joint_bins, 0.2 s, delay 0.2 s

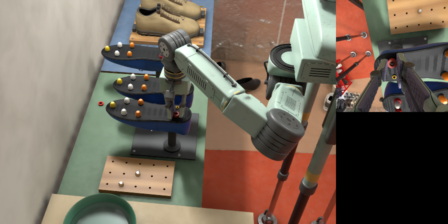R joints -84 108 67 125 -120 -98 50, 553 95 959, -3 0 -100, 99 -11 -3, 18. Torso joints 599. Base. Camera 467 1027 1869, 9 -71 -70, -99 -12 0

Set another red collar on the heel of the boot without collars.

128 127 129 129 129 129 128 34 128 128 128 128
